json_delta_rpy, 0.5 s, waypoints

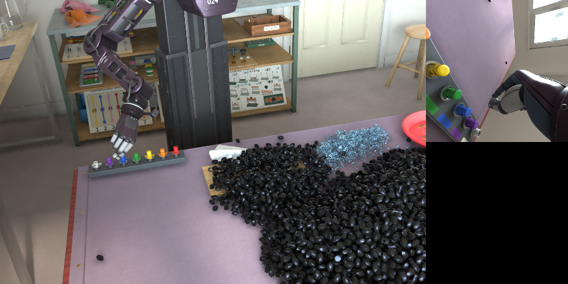R 280 -471 77, -18 -58 -79, 96 -27 -2, 0, tips 13 30 105, 13 49 106, 6 37 61, -9 34 54, -18 33 49. Base. Camera 1402 -781 733, -76 42 -49, 52 85 -7

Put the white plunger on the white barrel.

{"arm": {"position": {"x": -43.5, "y": -35.6, "z": -3.4}, "rotation": {"roll": -20.5, "pitch": 3.3, "yaw": -4.8}, "thumb": {"thumb_x": 0.3, "thumb_y": 5.1, "thumb_z": -1.5}, "index": {"index_x": 0.7, "index_y": -5.2, "index_z": -1.4}, "middle": {"middle_x": 0.0, "middle_y": 0.0, "middle_z": -0.1}, "ring": {"ring_x": 0.0, "ring_y": 0.1, "ring_z": -0.2}, "little": {"little_x": 0.3, "little_y": 0.0, "little_z": 0.0}}, "base": {"forward": 0.2, "left": 0.0, "turn_left": 0.0}}
